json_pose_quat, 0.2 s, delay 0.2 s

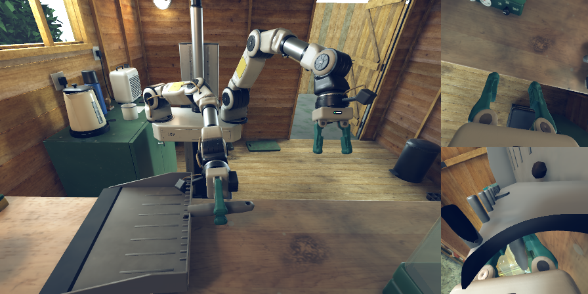R 717 112 952, 99 9 -14, -14 2 -99, 15. L 588 368 1026, 52 0 -86, 0 -100 0, 50. Camera 1001 109 1254, -87 0 -49, 0 100 1
{"right": {"position": [0.717, 0.112, 0.952], "rotation": [0.492, -0.550, 0.518, -0.433], "gripper": 0.015}, "left": {"position": [0.588, 0.368, 1.026], "rotation": [0.002, -0.963, 0.002, -0.269], "gripper": 0.050}}

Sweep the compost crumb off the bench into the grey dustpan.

{"right": {"position": [0.742, 0.109, 0.941], "rotation": [0.483, -0.526, 0.539, -0.447], "gripper": 0.000}}
